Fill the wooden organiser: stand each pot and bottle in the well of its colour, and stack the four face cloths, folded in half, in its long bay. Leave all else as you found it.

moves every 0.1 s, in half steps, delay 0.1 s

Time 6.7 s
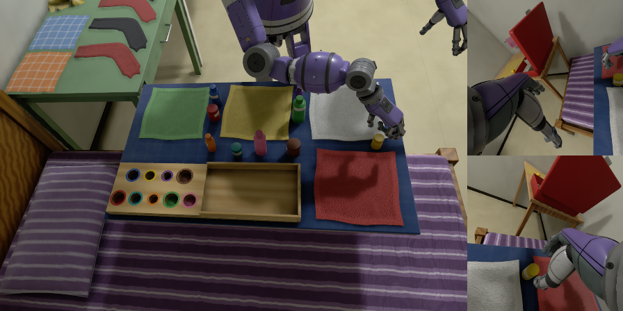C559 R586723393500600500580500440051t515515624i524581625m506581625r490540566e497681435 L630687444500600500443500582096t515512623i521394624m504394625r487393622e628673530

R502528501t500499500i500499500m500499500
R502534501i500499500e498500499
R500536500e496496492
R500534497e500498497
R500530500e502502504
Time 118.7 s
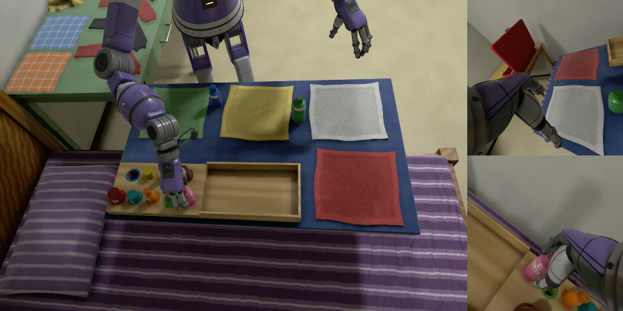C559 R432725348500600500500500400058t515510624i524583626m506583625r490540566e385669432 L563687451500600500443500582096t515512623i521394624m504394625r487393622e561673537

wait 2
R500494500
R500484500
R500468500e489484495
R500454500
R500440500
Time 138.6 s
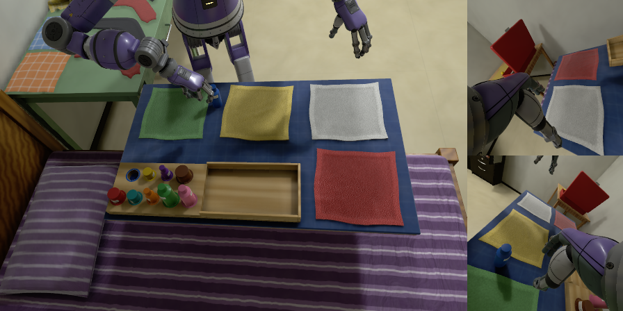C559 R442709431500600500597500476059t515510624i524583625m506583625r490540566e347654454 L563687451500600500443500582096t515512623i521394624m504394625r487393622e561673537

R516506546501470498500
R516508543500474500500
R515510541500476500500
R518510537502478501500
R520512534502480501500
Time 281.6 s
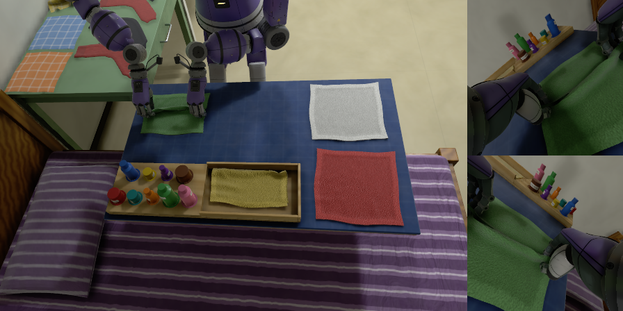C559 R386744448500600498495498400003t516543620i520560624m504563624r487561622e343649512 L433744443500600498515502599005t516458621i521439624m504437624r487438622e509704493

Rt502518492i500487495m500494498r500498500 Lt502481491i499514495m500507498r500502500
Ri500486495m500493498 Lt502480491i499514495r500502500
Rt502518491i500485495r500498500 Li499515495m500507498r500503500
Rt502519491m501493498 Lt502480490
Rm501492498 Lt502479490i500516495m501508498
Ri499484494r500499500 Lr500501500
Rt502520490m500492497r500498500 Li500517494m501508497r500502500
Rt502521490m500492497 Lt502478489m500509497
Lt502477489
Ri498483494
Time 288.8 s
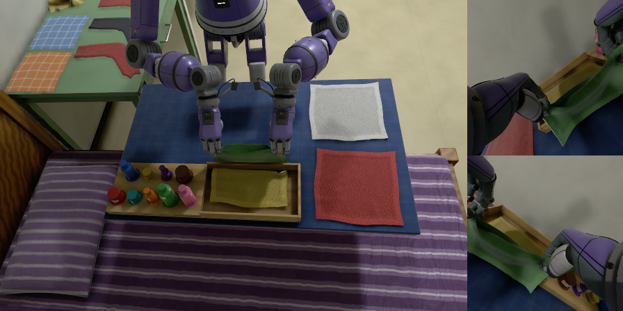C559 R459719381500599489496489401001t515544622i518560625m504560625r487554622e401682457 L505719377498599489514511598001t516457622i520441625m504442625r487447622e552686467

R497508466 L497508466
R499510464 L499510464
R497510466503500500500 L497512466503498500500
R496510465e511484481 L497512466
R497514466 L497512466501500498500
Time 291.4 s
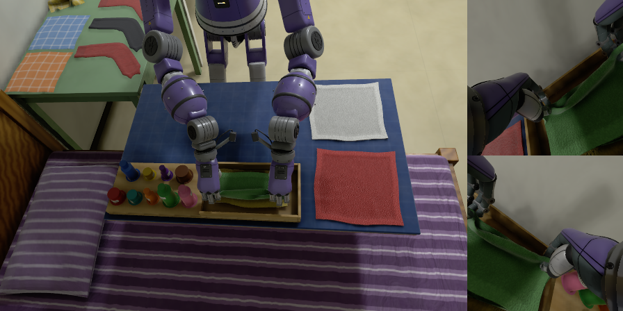C559 R456733351500600499497499400001t515544622i518560625m504559625r487554622e424665441 L502733347500600499514501599001t517457623i522441626m504442625r487447622e529677442

R499504494490500500500t501508497i502490497m500496499r500504500 L499502492492500501500t500489495i499511496m500504498r500497500
R499504492487500501500t500490502i502502500m500504500r500510500e492506501 L500504490489500502500t498508501i500498499m500495500r500489500
R498504489487500501500t499485502i500506500m500506500r500511500 L498502489488500503500t498514502i500494500m500492501r501489500
R499502487486500499500t498483502i500506500m500507500 L499502487486500502500t498515502i500493500m500492501r500491500
R499502487486500499500t499490501m500504500e498500499 L499502487486500502500t499511501m500496500r500496500
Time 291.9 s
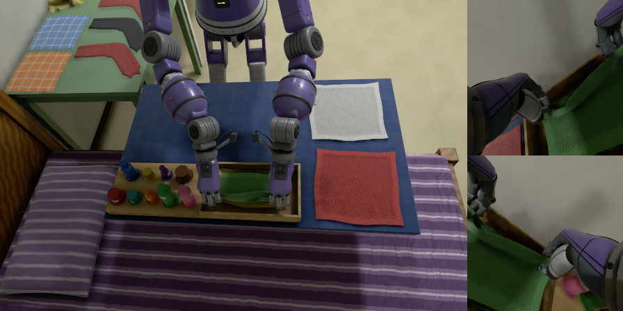C559 R456734349499600490497490401011t516536623i521562625m504563625r487563622e422666441 L502734345498600491514509599011t516464624i521439625m504437625r487438622e529678443

R498500486487500501500t500497501i500501500m500501500e498496496 L499500487486500502500t500503500i500498500
R498496486487500501500t500501500e500498497 L499496487487500501500
R500492490490500500500e495498496 L498492489490500500500i500501500m500501500
R500482490e491494496 L499484492
R498484496497500500500e488496496 L500484497497500500500
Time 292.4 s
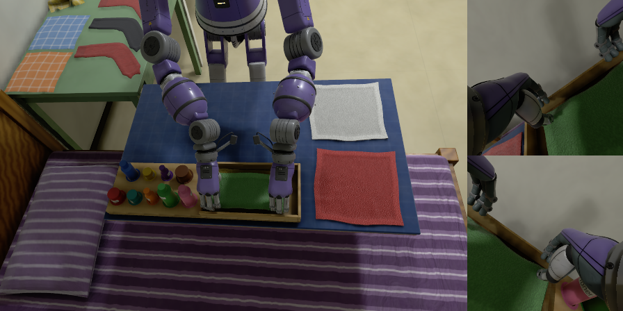C559 R456733345499598478497478402024t515528624i521566625m504566625r487566622e422665441 L501733341497598479514521597024t515473624i521434625m504434625r487434622e529680445

R500482500 L503482500
R500472503 L500472503
R500462507 L503464507
R502454518 L506456516
R505456531503500500500 L505456531503500500500
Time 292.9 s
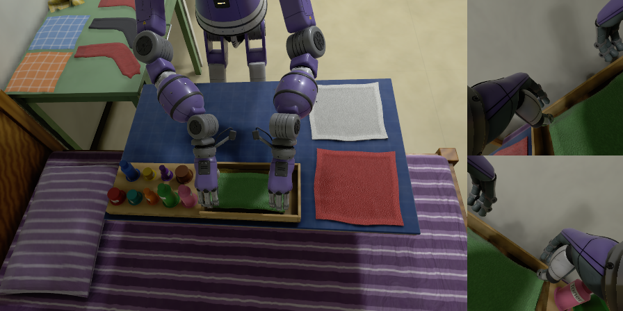C559 R456726345499597477497477403023t515528624i521566625m504566625r487566622e416664440 L502726341497597478514523596023t515473624i521435625m504434625r487434622e532680445

R508470547 L509468549e543510529
R512486563506500499500t500497500i500503500m500503500r500503500 L512484563504500501500t500502500i500497500m500497500r500497500
R513494571t500491500i500509500m500508500r500509500e458512514 L516494571504500501500t500508500i500491500m500491500r500492500
R513494571504500501500t500486500i500514500m500513500r500514500e463510513 L516496571504500501500t500513500i500486500m500486500r500487500
R513498574506500499500t500485500i500515500m500515500r500515500e468514517 L513496574506500499500t500515500i500485500m500485500r500485500
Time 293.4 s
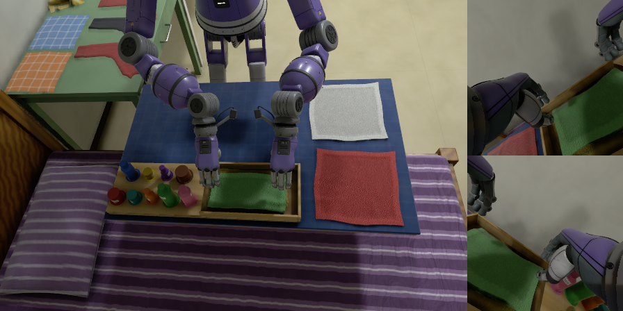C559 R458718359499598479496479402030t515525624i521570626m504570625r487570622e403666443 L504718355497598480514520597030t515475624i521431625m504431625r487430622e543683455

R513498574506500499500e476514517 L513496574506500499500t500511500
R515496575504500501500e481514516 L516496573506500499500
R516500573506500502500e487514515 L516500573506500499500
R519504570507500500500e492516514 L520504571506500499500
R521508570506500499500e497518515 L521508570506500499500
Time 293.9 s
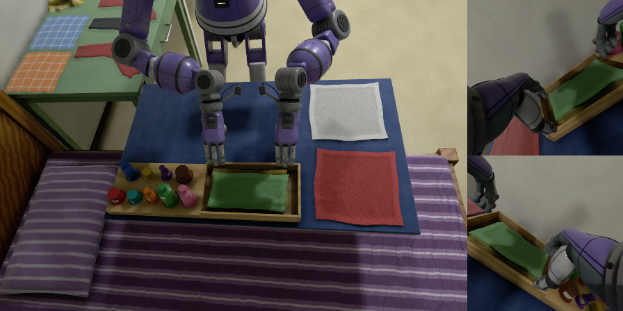C559 R462717381499599483496483401060t515510624i521584626m504584625r487585622e395671448 L509717377498599484513516598060t515491625i521416625m504416625r487416622e557685472

R525512572504500501500e504520515 L523510571504502501500
R526512570504500501500e508520513 L525510568504500501500
R525512568506500499500 L527512569506500499500
R525512568506500499500 L525514568506500499500
R525510568504500501500 L525512568506500499500
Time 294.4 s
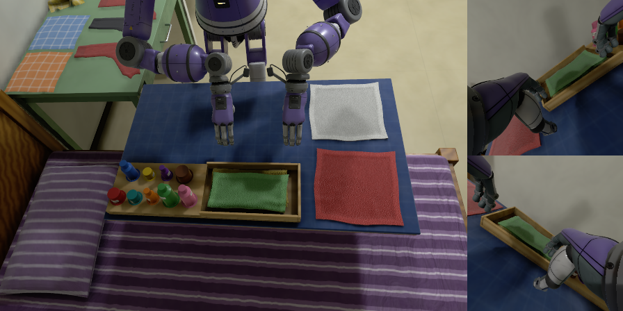C559 R469720399500599487496487401060t515510624i521584626m504584625r487585622e396676452 L516720395498599488514513598060t515491625i521416625m504416625r487415622e566682485

R526512570504500501500e518520513 L526512570506500499500
R525512568504500501500e518518513 L525512568504500501500
R524512569504500501500e521520515 L527512569504500501500
R524512566504500501500 L524512566506500499500
R523510561504500501500 L521510560
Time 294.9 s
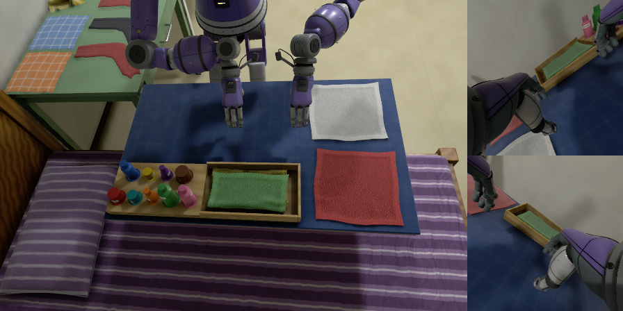C559 R475723418500600491496491401060t515510624i521584626m504584625r487585622e401682456 L523723414498600491514509599060t515491625i521416625m504416625r487415622e576674501

R520510554504500501500 L520510554504500498500
R517508544 L516508546
R513506534503500500500 L513506537503500500500
R509504529e509504504 L510506527
R506504519 L507504517
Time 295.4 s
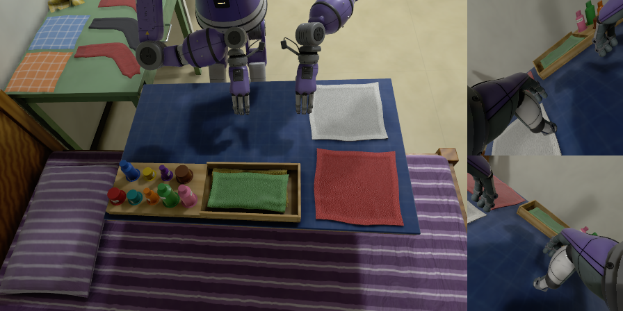C559 R481726432500600494496494400060t515510624i521584626m504584625r487585622e406687461 L528725428499600494514506599060t515491625i521416625m504416625r487415622e580666512

R505502511 L505502511
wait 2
L500500500
hold
R500500500
B500502500
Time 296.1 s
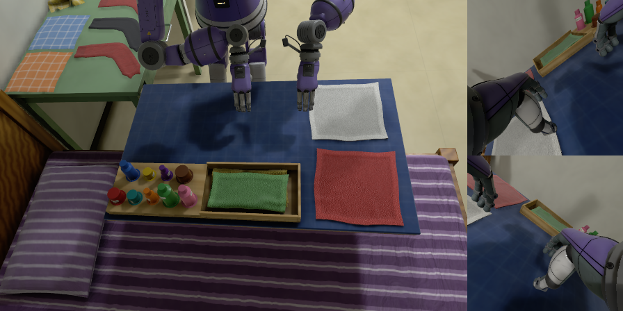C559 R482726435500600494496494400060t515510624i521584626m504584625r487585622e407687461 L529726431499600495514505599060t515491625i521416625m504416625r487415622e580664515

B500507500
B500512500
B500517501
B500521501
B500525501
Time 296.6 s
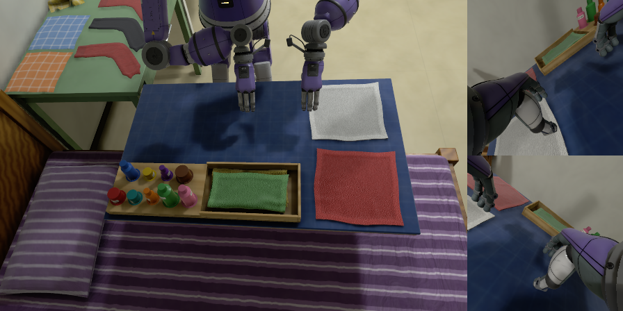C559 R486726435500600494496494400060t515510624i521584626m504584625r487585622e412687461 L534726431499600495514505599060t515491625i521416625m504416625r487415622e585664514

B500528501
B500531501
B500533501
B499536501
B499537501
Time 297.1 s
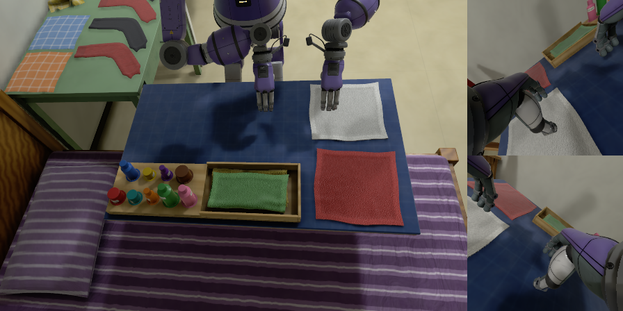C559 R503726433500600494497494400060t515510624i521584626m504584625r487585622e428687459 L550726429499600495513505599060t515491625i521416625m504416625r487415622e601664514

B500536501
B500536501
B500535501
B500533501
B500531501
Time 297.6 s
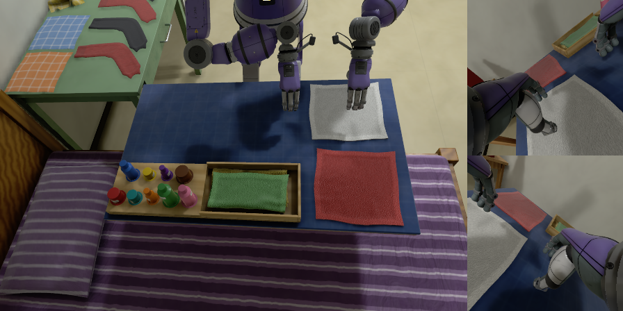C559 R525726432500600494497494400060t515510624i521584626m504584625r487585622e452687457 L573726428499600495513505599060t515491625i521416625m504416625r487415622e625664512

B500529500
B500526500
B500522501
B500518501
B500513500
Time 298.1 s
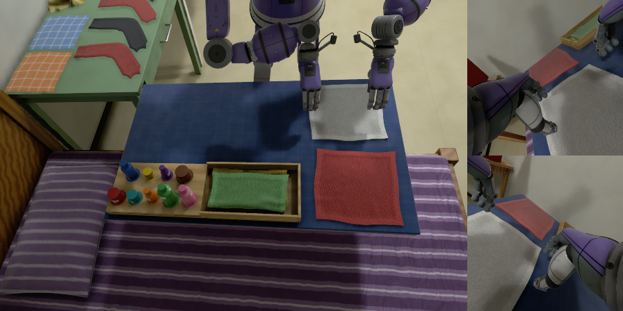C559 R539726431500600494497494400060t515510624i521584626m504584625r487585622e464687456 L586726427499600495513505599060t515491625i521416625m504416625r487415622e636664511

B500508500
hold
hold
hold
hold
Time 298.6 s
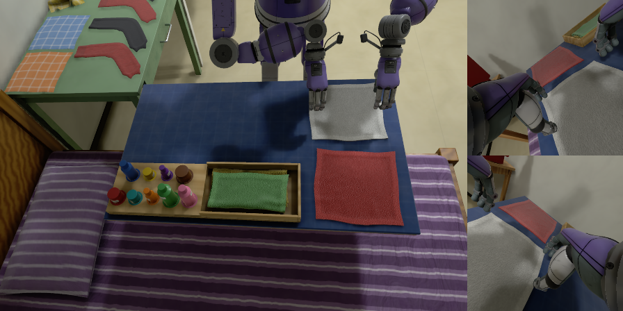C559 R542726430500600494497494400060t515510624i521584626m504584625r487585622e467687455 L590726427499600495513505599060t515491625i521416625m504416625r487415622e640664511

hold
R502504501t500503500i500498500m500498500r500498500 L502504501t500497500i500502500m500502500r500502500
R500510503t500504500i500499500m500499500r500497500 L500510503t500495500m500501500r500503500
R504516505503500500500t501510500i500496500m500498500 L502518504503500500500t501490500i500505500m500503500
R505524506t500502500i500499500m500499500 L505524506t500498500i500501500m500501500
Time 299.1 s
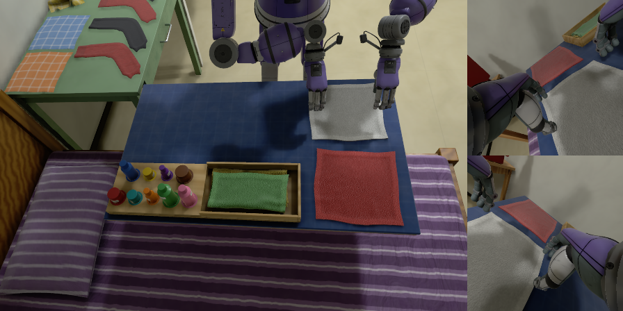C559 R542727431500600494497494400057t515512624i521583626m504583625r487583622e467688456 L590727427499600495513505599056t515488625i521417625m504417625r487417622e640664512

R507530507503500500500t500498500i500499500m500498500 L507530507503500500500t500502500m500501500
R507534510504500501500 L507534510503500500500
R507530507 L506530509503500500500
R505524506503500500500 L504526508
R502514504 L502516504
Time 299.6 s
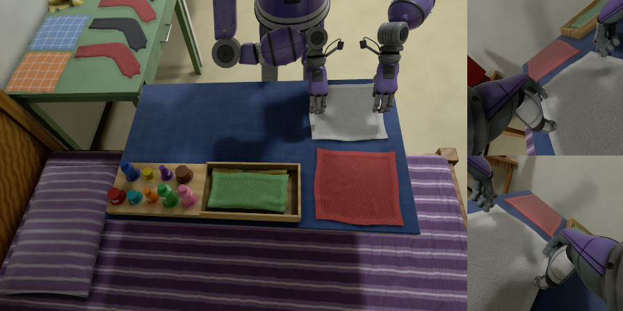C559 R544735433500600498497498400054t515513624i521582626m504581625r487582622e469690459 L592735429500600498513502599054t515487625i521419625m504418625r487418622e638667513

R502508501 L502510501
R500504500
L500500500
hold
hold
R499506502500498500500 L500506500503500500500
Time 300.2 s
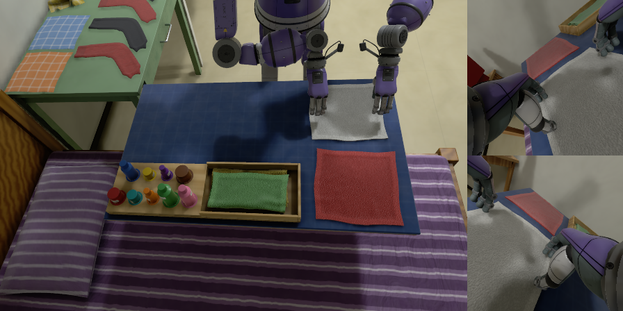C559 R545737433500600498497498400054t515513624i521582626m504581625r487582622e469691460 L592737430500600498513502599054t515487625i521419625m504418625r487418622e637667514

R499514502e498498496 L498512499
R500518500 L498514499
R501516498 L500516500
R500514500 L500516500
R500514500 L499514502
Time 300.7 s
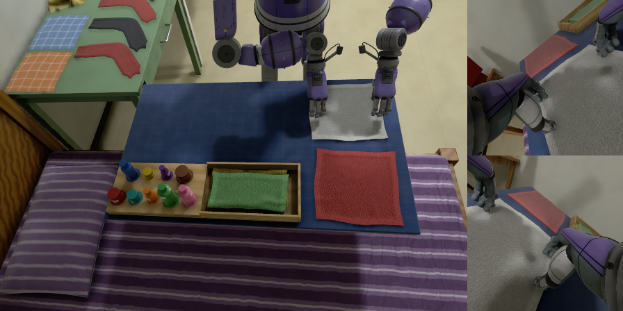C559 R544741433500600498498498400054t515513624i521582626m504581625r487582622e469691460 L592741430500600499513501599054t515487625i521419625m504418625r487418622e636669513

R500512500 L500512500
R499510502 L502510501
R499508502 L500508500
R500508500 L500508500
hold
